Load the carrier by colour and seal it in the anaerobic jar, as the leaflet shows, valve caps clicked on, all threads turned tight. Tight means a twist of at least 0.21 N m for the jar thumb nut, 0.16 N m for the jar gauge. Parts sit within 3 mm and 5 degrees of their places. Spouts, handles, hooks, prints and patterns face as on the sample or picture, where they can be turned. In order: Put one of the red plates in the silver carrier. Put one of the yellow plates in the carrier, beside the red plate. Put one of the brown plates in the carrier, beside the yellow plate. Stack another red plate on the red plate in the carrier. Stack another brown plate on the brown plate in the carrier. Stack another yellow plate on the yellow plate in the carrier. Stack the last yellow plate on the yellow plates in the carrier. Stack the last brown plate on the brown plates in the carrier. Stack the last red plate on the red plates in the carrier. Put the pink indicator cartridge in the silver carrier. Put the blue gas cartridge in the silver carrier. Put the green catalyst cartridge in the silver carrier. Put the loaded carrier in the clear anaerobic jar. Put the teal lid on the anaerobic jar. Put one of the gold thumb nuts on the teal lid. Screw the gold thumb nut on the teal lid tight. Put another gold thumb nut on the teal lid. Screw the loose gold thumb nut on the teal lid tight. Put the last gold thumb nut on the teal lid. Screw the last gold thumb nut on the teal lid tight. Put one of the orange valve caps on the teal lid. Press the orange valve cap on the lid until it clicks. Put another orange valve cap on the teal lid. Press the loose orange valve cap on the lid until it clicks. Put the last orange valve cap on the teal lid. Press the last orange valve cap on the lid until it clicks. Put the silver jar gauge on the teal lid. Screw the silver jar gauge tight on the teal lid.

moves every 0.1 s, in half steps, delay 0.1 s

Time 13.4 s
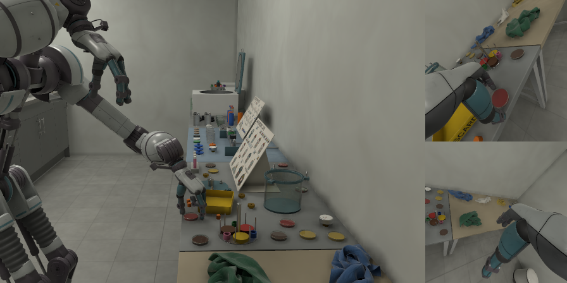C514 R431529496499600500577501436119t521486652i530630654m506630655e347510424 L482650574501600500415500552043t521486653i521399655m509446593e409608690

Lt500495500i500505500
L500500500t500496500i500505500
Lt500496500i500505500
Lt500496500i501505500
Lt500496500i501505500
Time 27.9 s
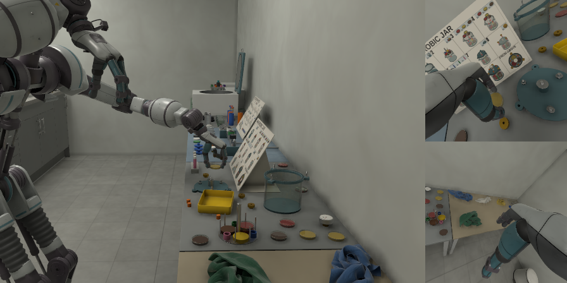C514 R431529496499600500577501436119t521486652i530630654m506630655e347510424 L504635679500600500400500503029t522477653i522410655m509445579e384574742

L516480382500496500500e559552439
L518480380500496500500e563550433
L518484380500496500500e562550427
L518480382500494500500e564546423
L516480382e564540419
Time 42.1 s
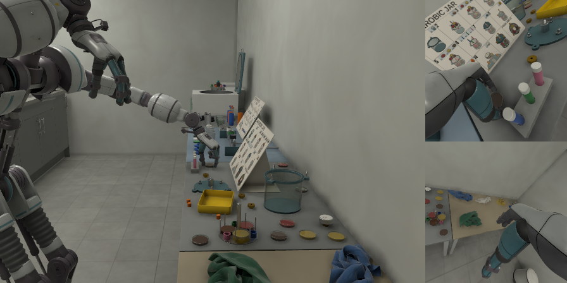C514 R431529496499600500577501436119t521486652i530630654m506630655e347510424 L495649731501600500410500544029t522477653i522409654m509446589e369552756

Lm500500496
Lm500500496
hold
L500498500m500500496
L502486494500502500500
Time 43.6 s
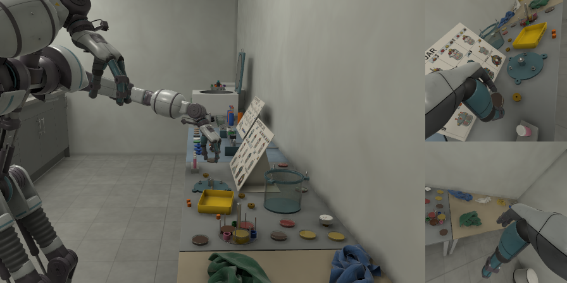C514 R431529497499600500577501436119t521486652i530630654m506630655e347510424 L498632694501600500427500568030t521477653i522409655m509444579e378559751

L509496385498526500500
L509498385498526502500
L509496387500526500500
L511494385500526500500
L509496385500526500500
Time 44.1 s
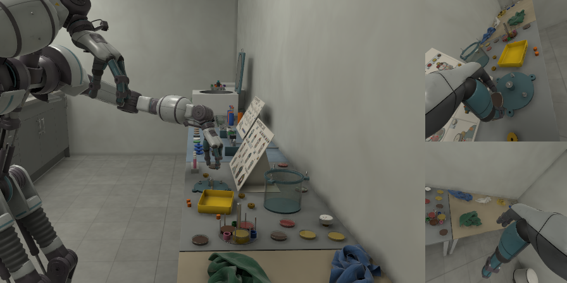C514 R431529497499600500577501436119t521486652i530630654m506630655e347509424 L500631665501600500445500583030t521477653i522409655m509444579e391572739

L511496385500526500500e562534443
L509496385500526500500
L509496385498526500500
L509496385498526500500
L509496387500526500500
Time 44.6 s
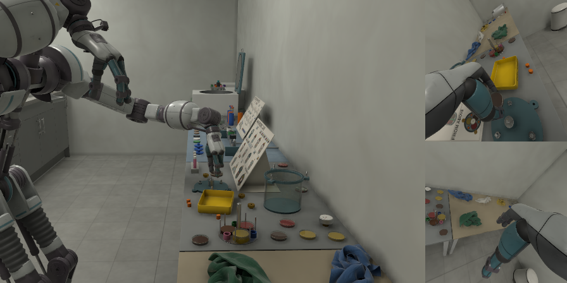C514 R431529496499600500577501436119t521486652i530630654m506630655e347510424 L503630638500600500463500593030t521477653i522409655m509444579e404579726

L511494387500524500500
L509496385500524500500
L511496385500526498500e559510415
L509496385500526498500e559504413
L509494385500526500500
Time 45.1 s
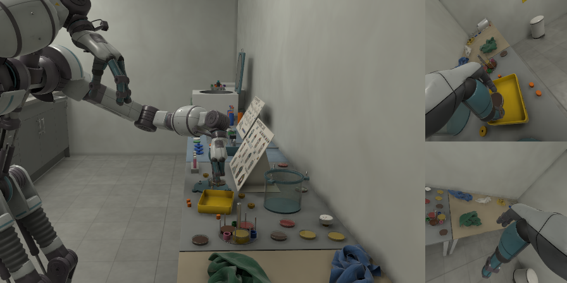C514 R431529496499600500577501436119t521486652i530630654m506630655e347509424 L505629605501600499488501599030t521477653i522409655m509444579e423584701

L507498385500526500500
L509496385500526500500
L511496387500524500500
L511494385500526498500
L509496385500526498500
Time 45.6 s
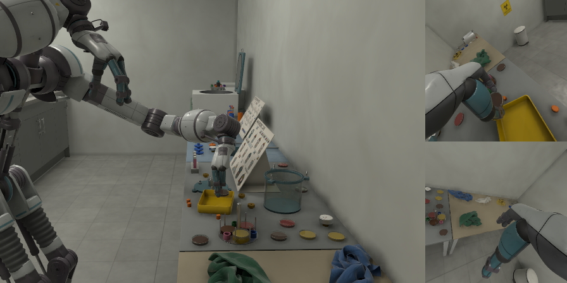C514 R431529496499600500577501436119t521486652i530630654m506630655e347509424 L508628576500600499511501599030t521477653i522409655m509444579e435584674

L507498387500526498500e539476388
L508504399500522500500
L507512413500518500500
L505518435500514498500
L503514458500510498500t501489499i501511498
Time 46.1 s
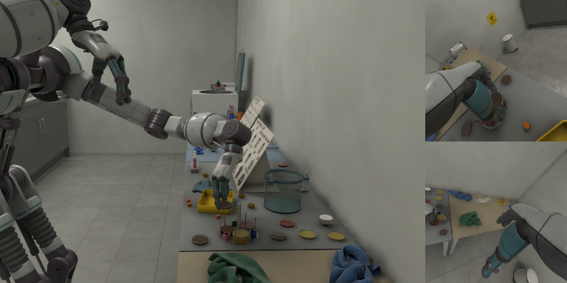C514 R431529496499600500577501436119t521486652i530630654m506630655e347509424 L510630550499600499531501595030t521477653i522409655m509444579e442580648

L501508482
hold
hold
hold
hold
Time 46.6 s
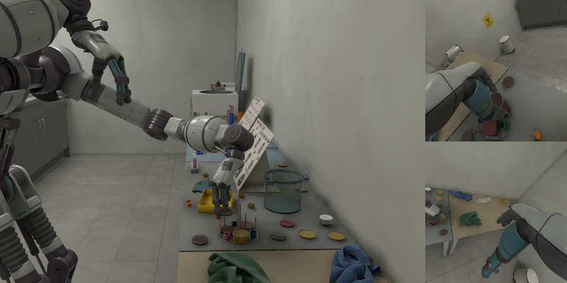C514 R431529497499600500577501436119t521486652i530630654m506630655e347509424 L510631546500600499534501594031t521478654i522409655m509444579e442579645

hold
hold
hold
L508504497t501490498i501509498
L514510495t501491499i501508499
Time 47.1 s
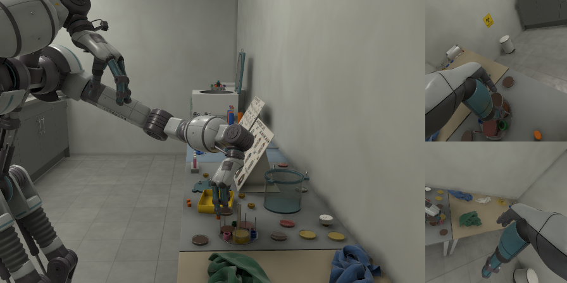C514 R431529497499600500577501436119t521486652i530630654m506630655e347509424 L511632546500600499534501594031t521478653i522409655m509444579e442579644

L516518495t501492499i501507499
L514524497502498500500
L508532497t501493499i501507499
L502538498
L498542500t501494499
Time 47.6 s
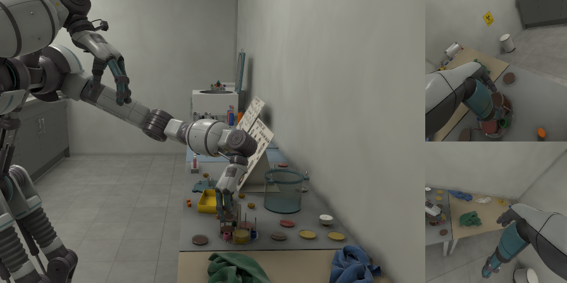C514 R431529496499600500577501436119t521486652i530630654m506630655e347509424 L513639545500600500533500594031t522478653i522409655m509444579e442580640

L498540500
L498530500t500494499i500506499m500500501
L500522500
hold
hold
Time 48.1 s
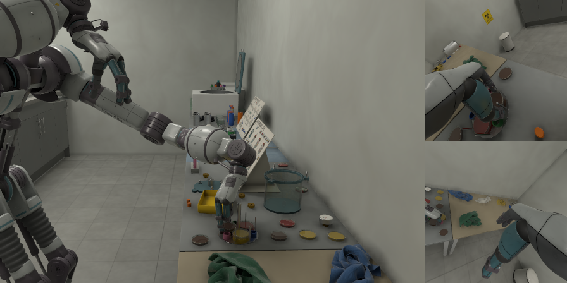C514 R431529496499600500577501436119t521486652i530630654m506630655e347509424 L513646545500600500533500594031t522478653i522409655m509444580e440582638

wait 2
Lt500495499i500504499
Lt500498500i500501500
Lt500501500i500499500
hold
Lt500501500
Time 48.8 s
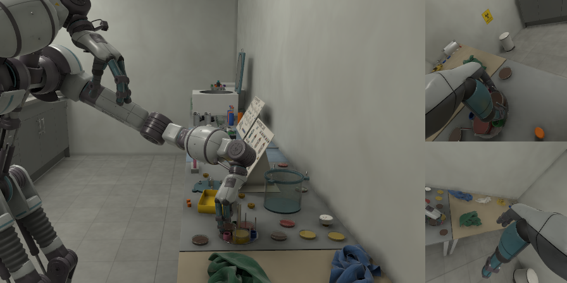C514 R431529496499600500577501436119t521486652i530630654m506630655e347509424 L513646545500600500533500594033t522479653i522407655m509444580e440582638

Lt500501500i500499500
Lt500503500i500497500
Lt500505500i500494500m500501504
Lt500504500m500501508
Lt500501500m500501509
Lm500500507
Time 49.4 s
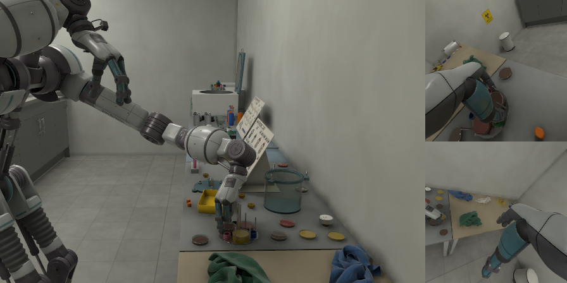C514 R431529496499600500577501436119t521486652i530630654m506630655e347509424 L513646545500600500533500594040t522484653i522402655m509445586e440582638

Lm500500505
hold
Lm500500502
hold
L500498500
L500486500
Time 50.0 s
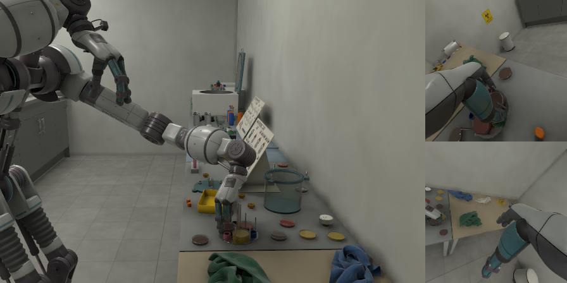C514 R431529496499600500577501436119t521486652i530630654m506630655e347509424 L513646545500600500533500594039t522483653i522401655m509446592e440582638

L500466500
L500440500e514478519
L500418502e516470523
L500402502e518464521
L500394500e517460515
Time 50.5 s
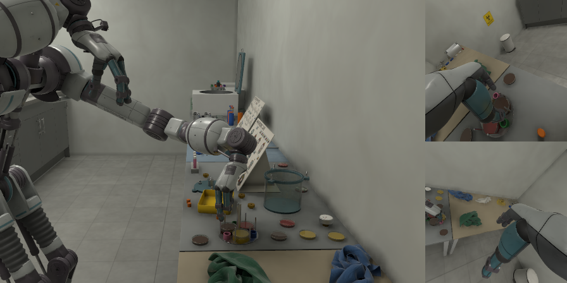C514 R431529496499600500577501436119t521486652i530630654m506630655e347509424 L513629545500600500533500594039t522483653i522401655m509446593e443577643

L500398500
L500412500
L500436500
L500456500
L500478500
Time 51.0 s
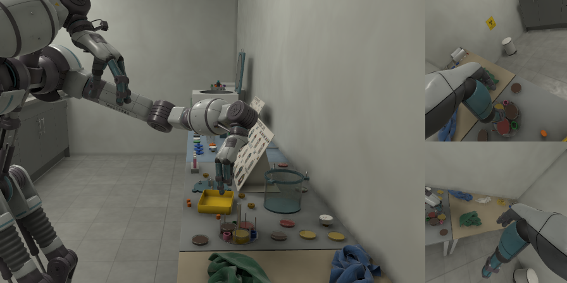C514 R431529496499600500577501436119t521486652i530630654m506630655e347509424 L513609545500600500533500594039t522483653i522401655m509446593e447569644

hold
hold
hold
hold
B501502498
B503506495
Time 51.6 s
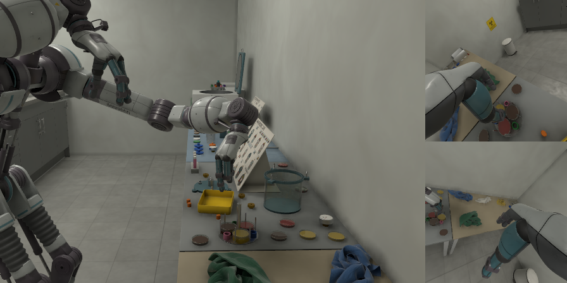C514 R431529496499600500577501436119t521486652i530630654m506630655e347509424 L513608545500600500533500594039t522483653i522401655m509446593e447569644

B505510491
B507514488
B509518485
L502500502 B511522482
B513525478
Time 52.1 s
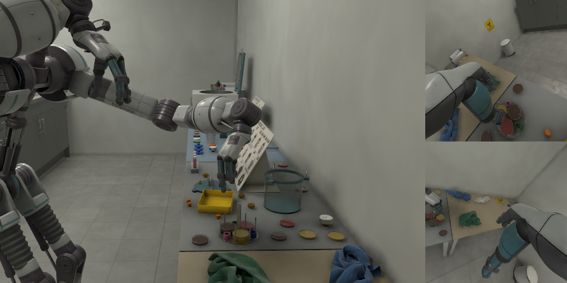C514 R431529498499600500574501433119t521486652i530630654m506630655e344509430 L516608543500600500537500593039t522483653i522401655m509446593e454569645

B515528475
B516531473
B517534471
B519536469
B520538467
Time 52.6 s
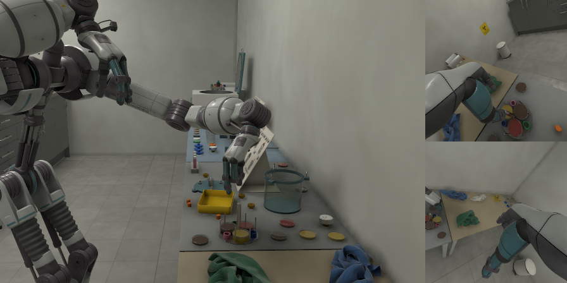C514 R433529501499600500567501426119t521486652i530630654m506630655e339509442 L521608538500600500546500589039t522483653i522401655m509446593e470569645

B520539466
B521539466
B521540465
B521540465
B521539466
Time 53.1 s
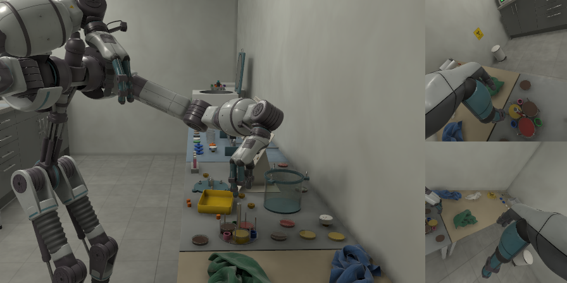C514 R435529505499600500558501419119t521486652i530630654m506630655e335509455 L527608531500600500556500583039t522483653i522401655m509446593e486569644

B520538467
B519537468
B518535469
B518533471
B516530474
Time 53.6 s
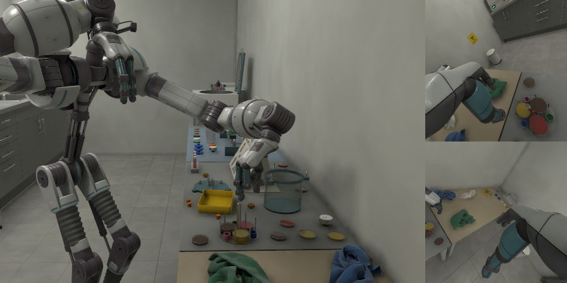C514 R438529509499600500548501412119t521486652i530630654m506630655e332509473 L532608523500600500566500575039t522483653i522401655m509446593e507569640

B514528476
B512524479
B511521482
B509517486
B506513489
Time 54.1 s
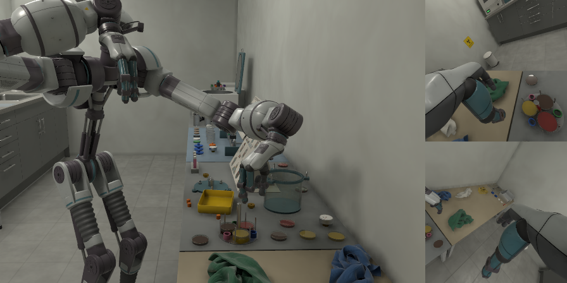C514 R440529511499600500541501409119t521486652i530630654m506630655e332509483 L535608519500600500571500570039t522483653i522401655m509446593e519569636

B504509492
hold
hold
hold
hold
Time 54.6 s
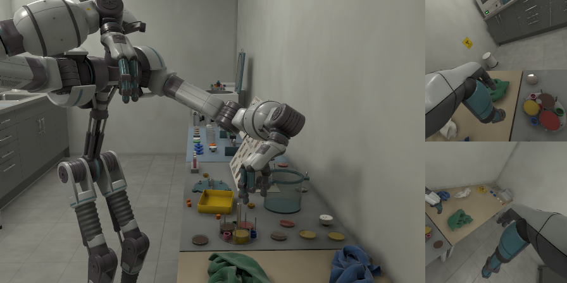C514 R440529511499600501540501408119t521486652i530630654m506630655e332509485 L535608518500600500572500569039t522483653i522401655m509446593e521569636

hold
hold
R486500497500504500500 L505494508500492500500
R465500491500508500500 L509490513500484500500
R439498485500514500500 L516500523500474500500
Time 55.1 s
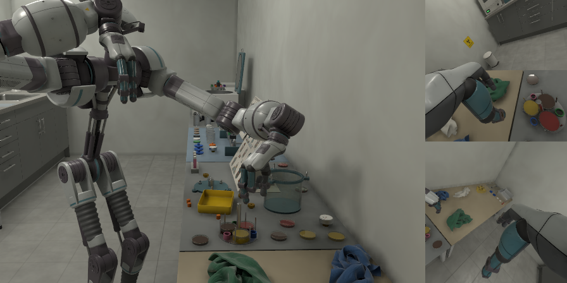C514 R437529510499600501537501407119t521486652i530630654m506630655e329510485 L536607519500600500568500573039t522483653i522401655m509446593e522569638

R420498482500518500500 L520516528500466500500
R414500479500520500500 L523526532498462500500
R418500479500520500500 L525526530498462500500t500501500i500499500
R436500483500516502500 L525528530498462500500
R457500489500510502500 L525528530500462500500
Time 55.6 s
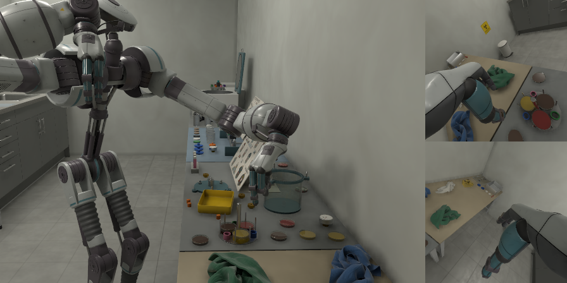C514 R417529505500600501522501402119t521486652i530630654m506630655e311515491 L541613526500600500541500591040t522483653i522401655m509446593e524577653

R480502496500504502500 L525528530500462500500
R494500498 L527528532498462500500e505518556
L527528532498462500500e505516556
L525526532500462500500
L523528530500464500500
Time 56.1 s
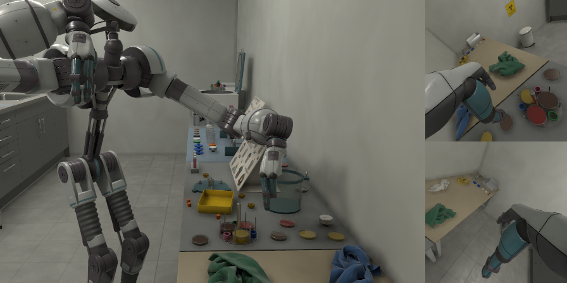C514 R414529505499600501520501402119t521486652i530630654m506630655e309515492 L548620534500600500508500600040t522484653i522400655m509446593e525582667

L523526530500464500500t500501500i500499500
L523528530500462498500
L525526530500462498500
L525528530498462500500
L525526530498462500500
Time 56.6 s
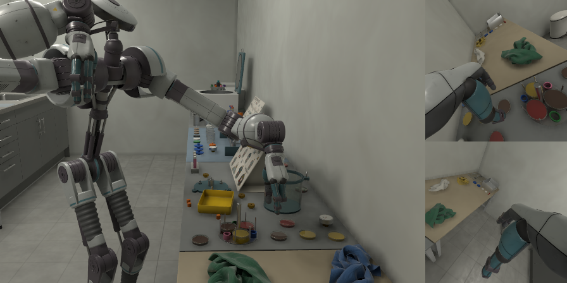C514 R414529505499600501520501402119t521486652i530630654m506630655e309515492 L554626542500600499475501597041t522484653i522400655m509446593e523587677

L525528532500462500500
L525526530500462498500
L523528530500462498500
L523528530502462500500t500501500i500499500
L525526530502462500500e491514515
